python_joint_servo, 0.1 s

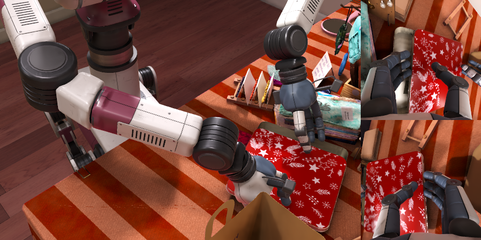R joints 91 9 86 54 94 40 -75, 768 53 54, 36 52 -78, 49 -82 -31, 13, tips 0 -16 145, 23 15 146, 0 15 146, -23 13 146. L joints 111 44 59 107 49 52 29, 673 219 71, 59 -2 -81, 47 -81 36, 46, tips 0 32 145, 23 -31 147, 0 -31 147, -23 -28 146. Torso joints 150. Camera 1020 -348 716, -61 38 -70, 52 85 0
right.servo_j([1.594, 0.161, 1.498, 0.934, 1.638, 0.702, -1.305])
right.gripper.move(0.013)
right.move_thumb(0.000, -0.016, 0.145)
right.move_index(0.023, 0.015, 0.146)
right.move_middle(0.000, 0.015, 0.146)
right.move_ring(-0.023, 0.013, 0.146)
left.servo_j([1.945, 0.764, 1.036, 1.864, 0.852, 0.912, 0.512])
left.gripper.move(0.046)
left.move_thumb(0.000, 0.032, 0.145)
left.move_index(0.023, -0.031, 0.147)
left.move_middle(0.000, -0.031, 0.147)
left.move_ring(-0.023, -0.028, 0.146)
torso.move(0.150)

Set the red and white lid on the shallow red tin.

right.servo_j([1.593, 0.159, 1.498, 0.934, 1.639, 0.700, -1.301])
right.move_ring(-0.023, 0.003, 0.142)
left.servo_j([1.949, 0.785, 1.032, 1.881, 0.843, 0.908, 0.514])
left.gripper.move(0.060)
left.move_thumb(0.000, 0.039, 0.145)
left.move_index(0.023, -0.038, 0.147)
left.move_middle(0.000, -0.038, 0.147)
left.move_ring(-0.023, -0.034, 0.145)
